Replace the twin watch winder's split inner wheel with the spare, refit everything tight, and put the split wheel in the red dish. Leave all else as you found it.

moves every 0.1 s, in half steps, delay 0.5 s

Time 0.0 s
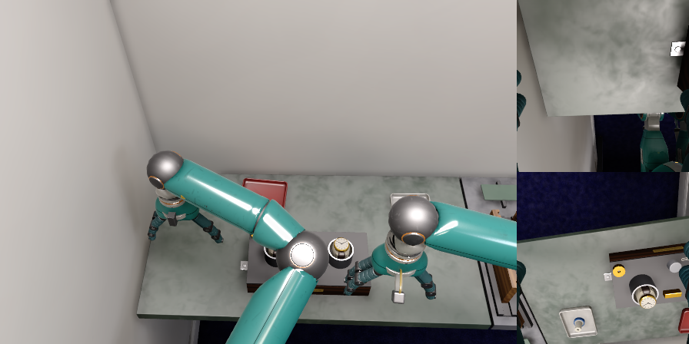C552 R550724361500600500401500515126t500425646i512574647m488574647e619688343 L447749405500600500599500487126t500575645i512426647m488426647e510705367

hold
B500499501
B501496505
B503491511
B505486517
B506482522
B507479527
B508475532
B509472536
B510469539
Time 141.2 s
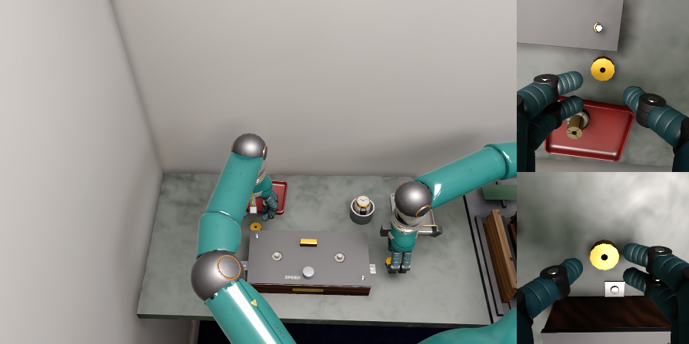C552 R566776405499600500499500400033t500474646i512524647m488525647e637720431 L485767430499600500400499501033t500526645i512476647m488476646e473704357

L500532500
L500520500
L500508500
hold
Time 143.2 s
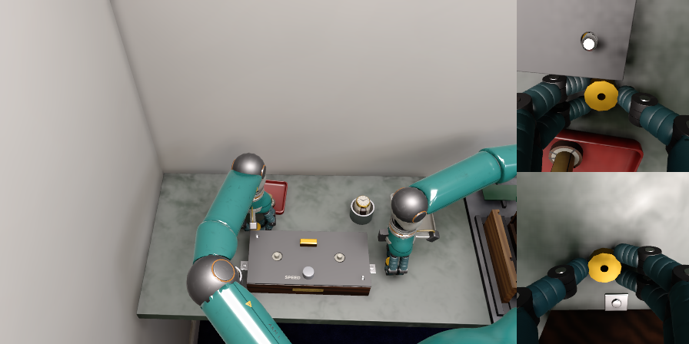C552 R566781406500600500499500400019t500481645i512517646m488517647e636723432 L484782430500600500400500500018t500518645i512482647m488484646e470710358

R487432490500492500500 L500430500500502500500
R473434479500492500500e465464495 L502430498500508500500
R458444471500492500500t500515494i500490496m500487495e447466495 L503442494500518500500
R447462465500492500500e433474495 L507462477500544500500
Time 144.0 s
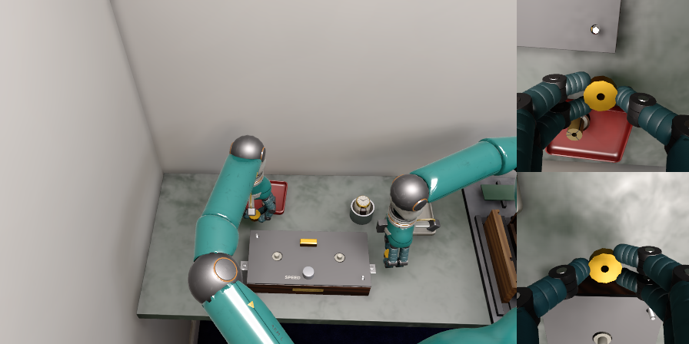C552 R560765402500600500505500400019t500481645i512517646m488517647e629714430 L485764430500600500400500506018t500518645i512482646m488484646e472704356

R469500480500492500500 L506502485500548500500m500508497
R480502487500494502500 L503500494500526500500
R489500491500496502500
R496500497
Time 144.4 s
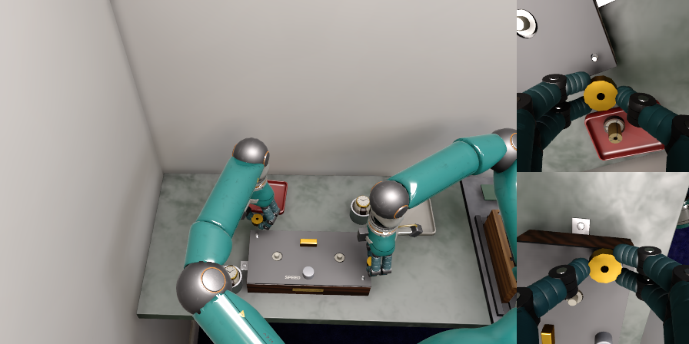C552 R549761394500600500511500401019t500481645i512516646m488517647e614711429 L487762422500600500418500558017t500518645i512482646m488485646e467702350

L500500500
hold
hold
R508506501 L493504493
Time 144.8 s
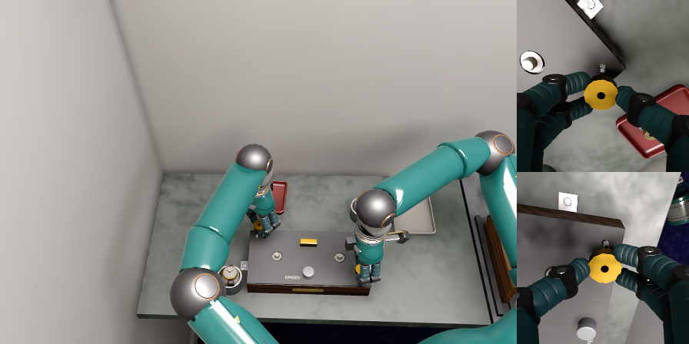C552 R544761391500600500515500401019t500481645i512516646m488517647e608711428 L488762420500600501434500575017t500518645i512482646m488485646e466702348

R514510500 L487510490
R510512501 L489514491
R504512499 L497512496
R502512500 L500512500
R500512500 L500512500
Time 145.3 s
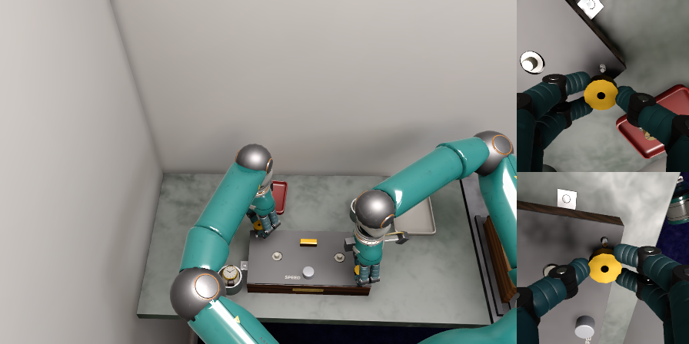C552 R544761390500600500516500401019t500481645i512516646m488517647e608711428 L488762419500600500433500574017t500518645i512482646m488485646e465702348

R500512500 L500512500
R500512500 L500512500
R500514500 L500514500
R500514500 L500514500
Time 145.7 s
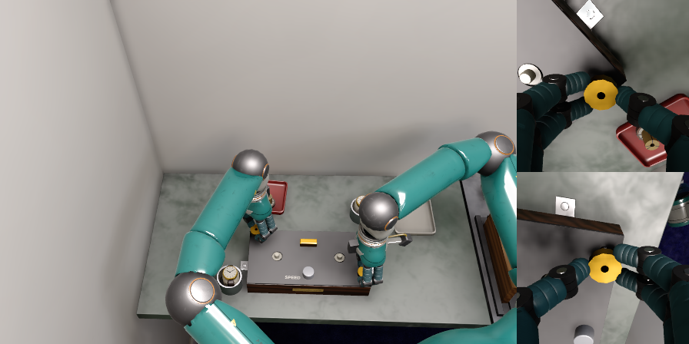C552 R546764390500600500516500401019t500481645i512516646m488517647e610713428 L486764418500600500433500574017t500518645i512482646m488485646e464703347

hold
hold
R500504500500548498500t500519492i500487495m500485494e504486497 L500504500500550500500t500481491i500516494m500511496
R500504500500598498500t500530484i500478490m500476489 L502504498500600500500t500470484i500525490m500520492
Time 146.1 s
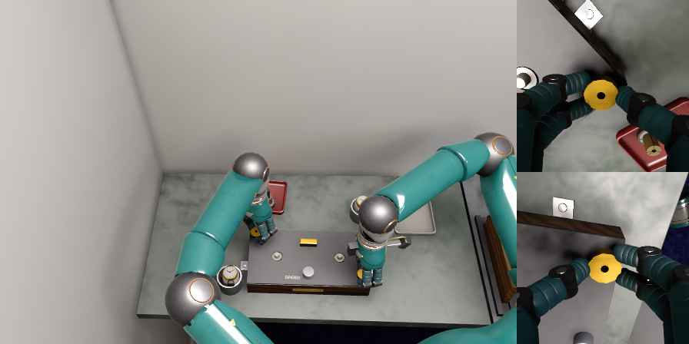C552 R546767390500600500516500401019t500481645i512516646m488517647e609714429 L486767418500600500433500574017t500518645i512482646m488485646e463704347

R500502500500622500500t500536478i500473487m500470485 L502504498500620500500t500464478i500530485m500525488
R500502500500624500500t500536478e507476493 L500504498500622500500i500531485m500525488e494512501
R500502498500624500500 L500502498500624500500t500464477
R500502498500622498500m500470485 L500502498500624500500t500465478
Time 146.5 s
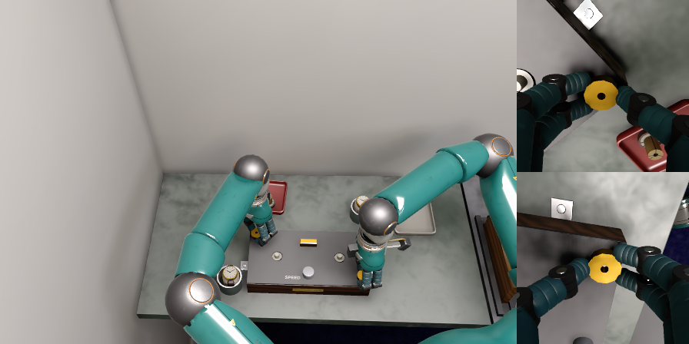C552 R546768390500600500513500401018t500481645i512516646m488517646e609714429 L486768418500600500436500577017t500518645i512482646m488485646e463705347

R500502498500622498500e503472490 L498502498500624500500
R498502500500622498500 L498502498502622500500
R498502500500622500500 L496502499502622500500e494510497
R498502500500622500500 L496502499500622500500
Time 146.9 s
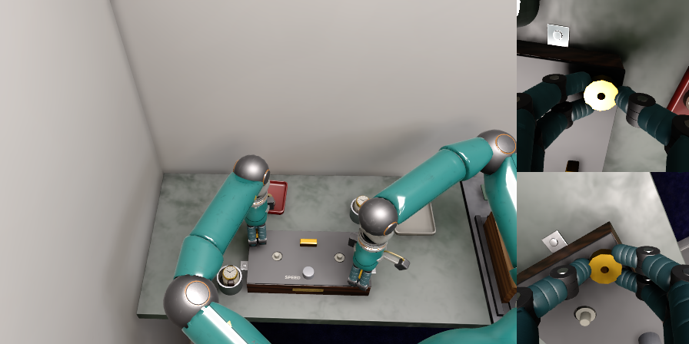C552 R546768390500600500441500420016t500483644i512515646m488517646e611710428 L487769418500600500506500600015t500517645i512482646m488486645e462707347

R498502500500622498500e500470486 L496502501500622500500
R498502500500622498500 L496502501502622498500
R498502500500624498500 L496502501502622498500
R498502500500624498500e500470484 L496502503500622500500e498510500
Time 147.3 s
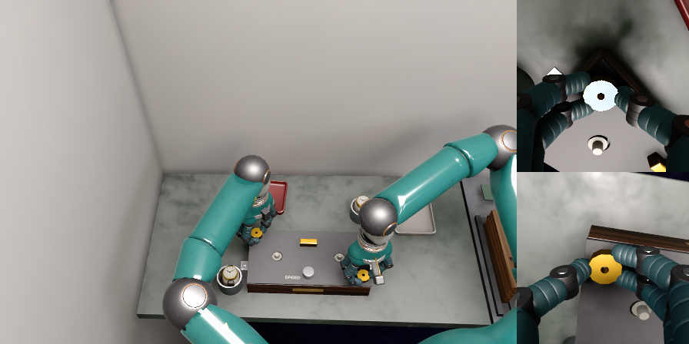C552 R546768390500600500400500496016t500483644i512515646m488517646e611705426 L487769417500600500582500557015t500517644i512482646m488486645e461710348

R498502502500622498500 L496502503500622500500
R498502502500622498500 L496502503500622500500
R498502502500622498500e499468480 L499502504500622500500e498510502
R500502502500614498500 L499502504500614500500
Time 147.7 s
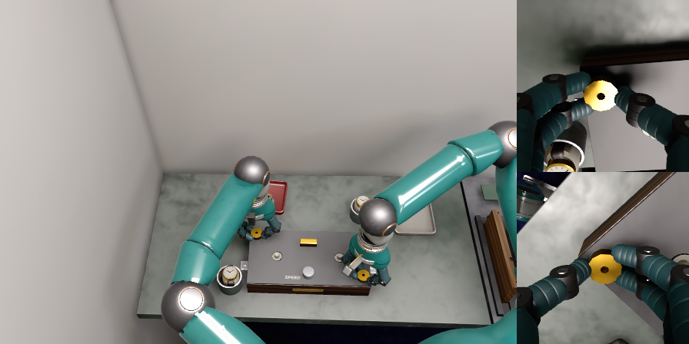C552 R546768390500600500434500575016t500483644i512515646m488517646e612699423 L486769417500600500596500472015t500517644i512482646m488486645e459713347

R500502502500572500500 L501502504500572500500
R500502502500528500500 L500502502500528500500
L500502502
hold
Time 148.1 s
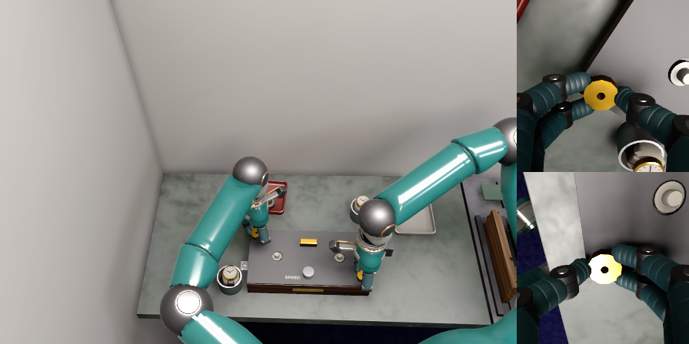C552 R546768390500600500518500598016t500483644i512515646m488517646e612693420 L486769417500600500538500407015t500517644i512482646m488486645e459715348

Rt500528485i500480491m500477490 Lt500472485i500524489m500519492
Rt500510496i500493497m500492497 L502500502t500490496i500509497m500507498
R500500500500498500500t500499500i500501500m500501500 L504496499500498500500t500501500i500499500m500499500
R500500500500496500500t500498500i500502500m500502500 Lt500502500i500498500m500498500
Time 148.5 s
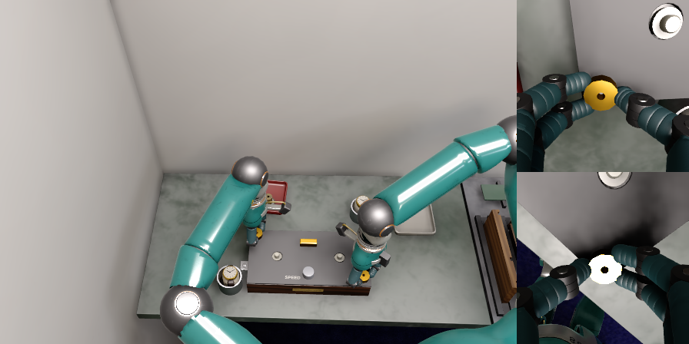C552 R546768390500600500567500574016t500483644i512515646m488517646e612688417 L486769417500600501483501401015t500517644i512482646m488486645e458717348

R500500500500488500500t500498500i500503500m500503500 L502498500498490498500t500502500i500497500m500497500
R502502500498450500500t500497500i500504500m500503500 L502498500498450498500t500503500i500496500m500497500
R502500498498408500500t500495500i500507500m500505500e501540526 L502498500500406500500t500505500i500496500m500493500e502484500
R502500500500386502500t500495500 L502500500500384502500t500505500m500492500
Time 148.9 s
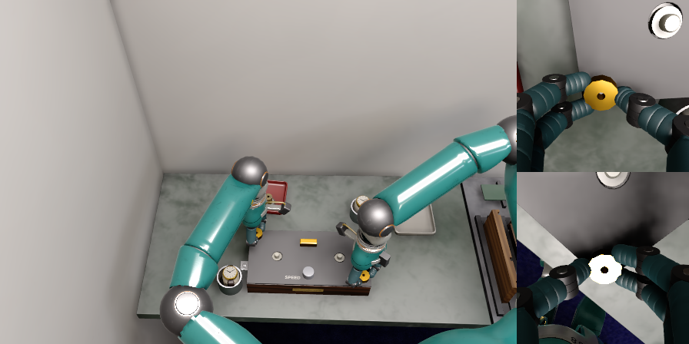C552 R546768390500600500567500574017t500482645i512515646m488517646e612688417 L486769417500600501484501401016t500517645i512482646m488486646e458717348

R502500500500380502500t500498500 L502500502500380500500t500503500m500495500
R500500500500378502500i500501500 L502500502500378500500
R500500500500380500500i500501500e498528514 L500500502498378500500e504486499
R502500502500380500500i500500501 L500500500498378500500
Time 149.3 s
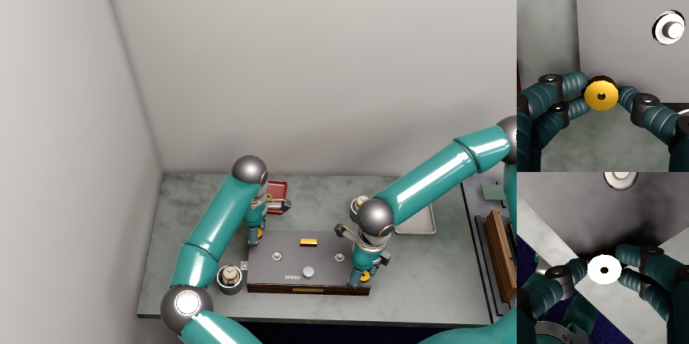C552 R546768390501600499546500589026t500478645i512520646m488521646e612693420 L486768417501600500509500400025t500522645i512478646m488481646e459715348

R500500502498378500500e500526512 L500498502500378500500
R500500502498378500500 L500500502500380500500
R500500502500378502500 L500500502500378500500e503486496
R500500500500380502500 L500500502500378500500
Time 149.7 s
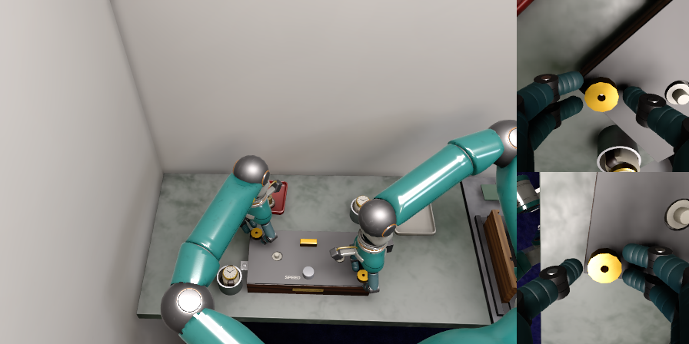C552 R546768390500600500472500596033t500474645i512524646m488524646e612699423 L486768417500600500576500435033t500525645i512476646m488476646e459714348

R500500500500380500500e495524509 L500500500500378500500
R500500502500380500500 L498502500498378500500
R498500502500378502500e495522507 L498500500500378500500e506486499
R498502500500378500500e497518506 L498500500500378500500
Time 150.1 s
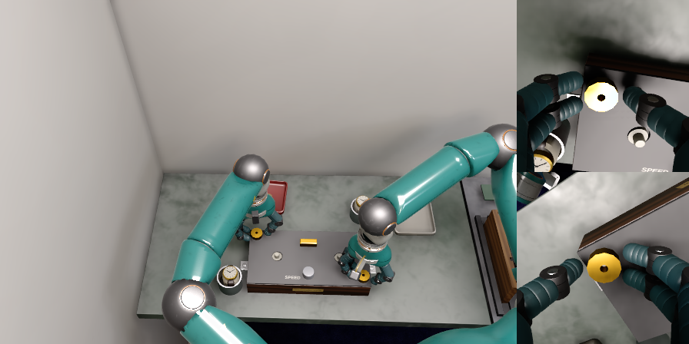C552 R546768390500600499404500528033t500475645i512524647m488524646e611706426 L486768418500600500596500529033t500525645i512476646m488476646e461710348

R498500500500378500500e494512503 L498498500500378500500
R498500500500380500500e496510503 L498500500500378500500
R498500500500380502500 L500500500498378500500
R498500500500378502500 L500500498498378500500e508484499
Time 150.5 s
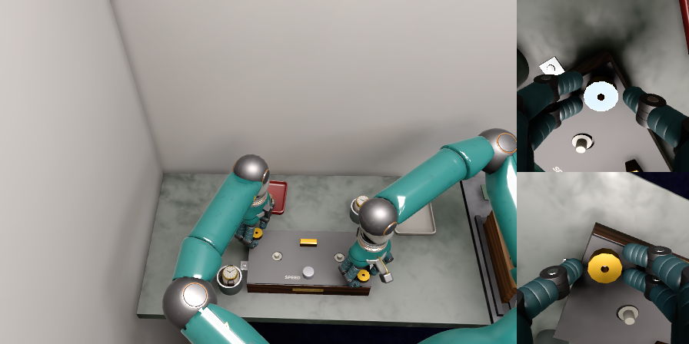C552 R546768390500600500412500453033t500475645i512524647m488524646e611710428 L486768418500600500547500588033t500525645i512476646m488476646e461709348

R498500500500378500500 L498500498500378500500
R500500498500380500500e492520503 L500500498500378500500e507480495
R500500498500380500500 L498500498500378500500
R500500498500378502500 L500498500500378500500
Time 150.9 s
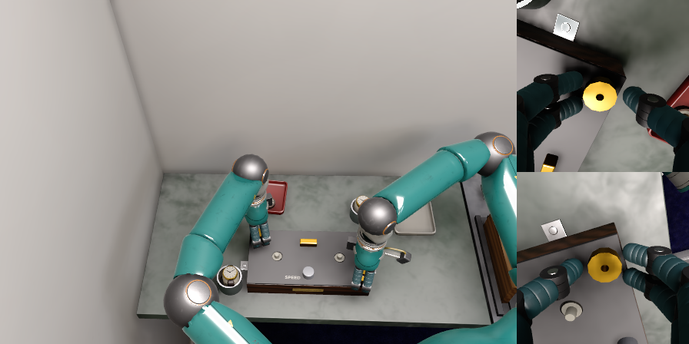C552 R546768390500600500492500400033t500475645i512524647m488524646e609715429 L486768418500600500450500587033t500525645i512476646m488476646e463705347

R498500498500378502500e494520503 L500500498500378500500e512480498
R500500498500380500500 L502500500500378498500
R500500498500388500500 L502500498500388500500
R500502500500428500500 L500500500500428500500
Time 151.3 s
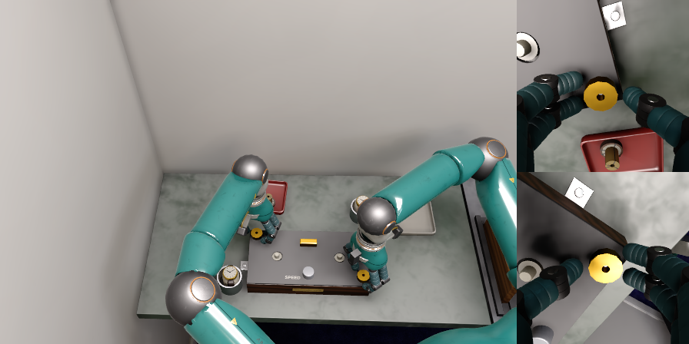C552 R546768390500600500564500424033t500475645i512524647m488524646e608719430 L486768418500600500403500526033t500525645i512476646m488476646e464702347

hold
R500500500500496500500
hold
Rt500503501i500495500m500496500 Lt500497500i500504500m500503500
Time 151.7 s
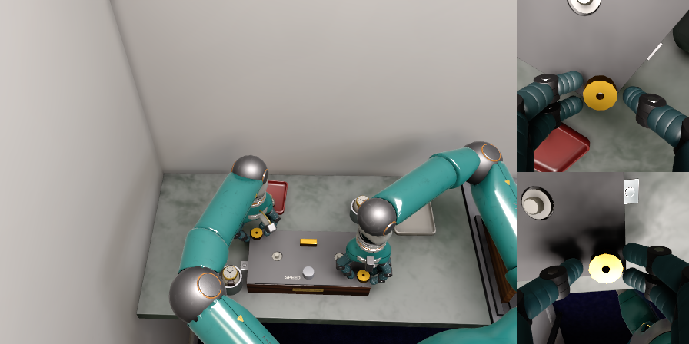C552 R545768390500600500600500502033t500475645i512524647m488524646e607723430 L486768417500600500419501441033t500525645i512476646m488476646e466698346

Rt500504501 Lt500496500i500505500m500504500
R500500500500502500500t500504500i500495500m500495500
Rt500505500i500495500m500495500 Lt500496500i500505500m500504500
R500500500500502500500t500505500i500495500m500495500 L500500500500502500500t500496500i500505500m500504500
Rt500505500i500499500m500495500 Lt500496500i500505500m500504500
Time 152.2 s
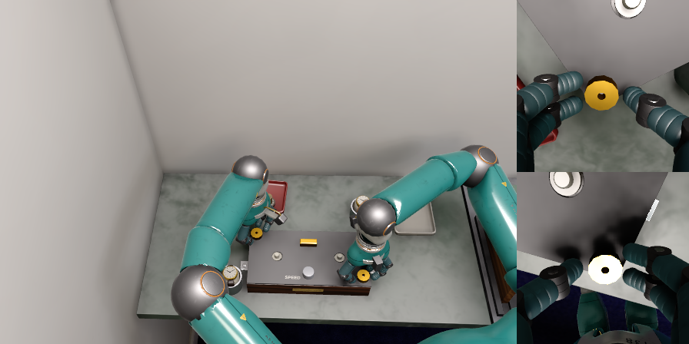C552 R545768390500600500594500533032t500475645i512524647m488524646e606726430 L486768417500600500442501419033t500525645i512476646m488476646e467697346

R500500500500502500500t500507497i500493497m500495498 L500500500500502500500t500501500i500499500m500504500
Rt500522489i500482492m500484493 Lt500499500i500501500m500500501
R500500500500510500500t500533480i500472486m500474487 L500500500500510500500t500485494i500512495m500509496
R500500500500548500500t500536478i500470485m500472486e508484501 L500500500500548500500t500471486i500523490m500520491
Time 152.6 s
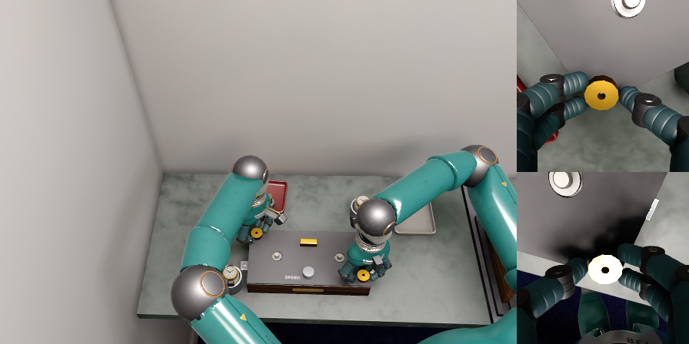C552 R545768390500600500595500533022t500480646i512519647m488519647e606726430 L486768417500600500442501419023t500521645i512481647m488480646e467697346

R500498502500590500500m500472486 L500500500500590500500i500523490m500520491
R500498502500612500500 L500500500500614500500m500519492
R500498500500620500500 L500500500500620500500e492514503
R502498500500622498500 L500498500500622500500
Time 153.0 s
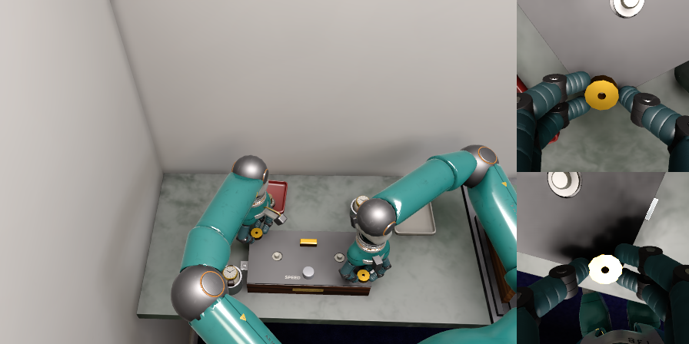C552 R545768390500600500595500531018t500482645i512517646m488517646e606726430 L486768417500600501440501420022t500521646i512482647m488482647e467697346

R502498500500622498500e507472495 L500500500500622500500t500471485i500526489m500522491
R502498500500620500500 L500500500502622500500t500472485i500525489m500521491
R502498500502620500500 L500498500502622502500t500475487i500523490m500518492e494512503
R500498500500622498500 L500500500502622502500t500472485i500526489m500521491
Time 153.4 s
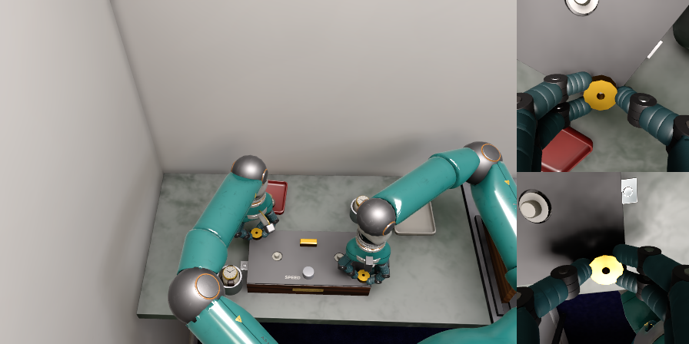C552 R545768390500600500594500467016t500484644i512516646m488516646e607721430 L486768418501600500403501474017t500518645i512483646m488484646e465700346

R500498498500622498500 L500500500500622500500t500468482i500529487m500524489
R500498498500622500500e507472493 L500498500500622500500t500465479i500531484m500526487
R500498498502622500500 L498500500502622500500
R500498498502622500500 L498500500502622500500t500466479
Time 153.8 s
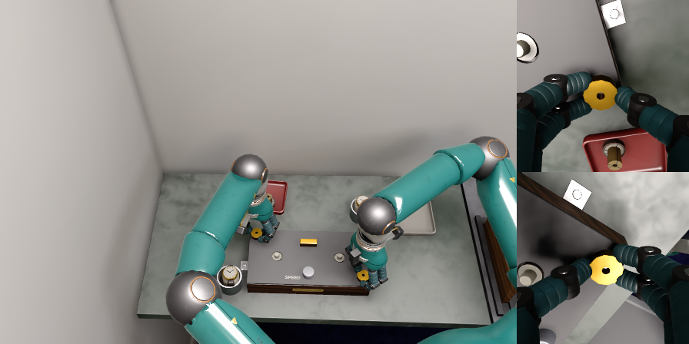C552 R546768391500600500533500406016t500484644i512516646m488516646e609716429 L486768418501600500419501559017t500518644i512483646m488484646e463704347

R500498498500622498500e505474491 L498498500502622500500e496508499
R500498500500622498500 L498498500502622500500
R498498500500620500500 L498498500502622500500
R498498500500622500500e507470489 L496500501502622500500
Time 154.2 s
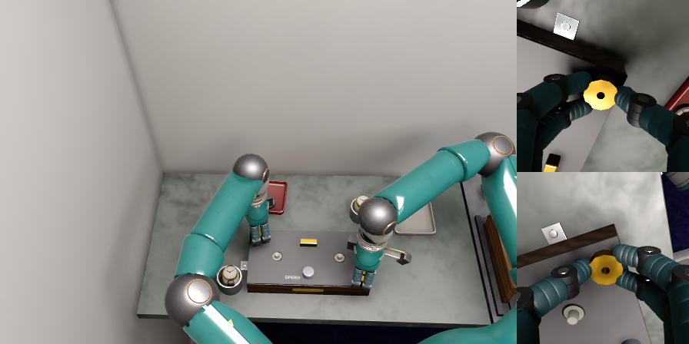C552 R546768390500600500447500415016t500483644i512516646m488516646e611711428 L487768418501600499496501600016t500517644i512483646m488485645e462708348

R498498500500622498500 L498500502502622500500
R498498500500622498500 L498498502502622500500e496508497
R498498500500622498500 L498498502502622500500
R498498500502622498500e500466484 L498498502502622498500
